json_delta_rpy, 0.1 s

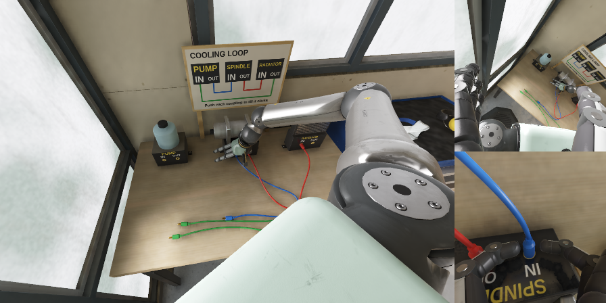R 549 -415 893, 37 -1 -93, 39 91 15, 24, tips 0 -22 129, 23 103 129, 0 20 130, -23 103 129. L 186 227 1621, 77 -18 -62, 8 -92 37, 126, tips 0 76 145, 23 -74 147, 0 -74 147, -23 -74 147. Base. Head -36 49. Camera 115 -47 1568, 53 -39 -75, -59 -81 0

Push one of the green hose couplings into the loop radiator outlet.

{"right": {"position": {"x": -2.9, "y": 1.6, "z": 6.3}}, "left": {"position": {"x": 0.3, "y": 0.0, "z": 0.0}}}
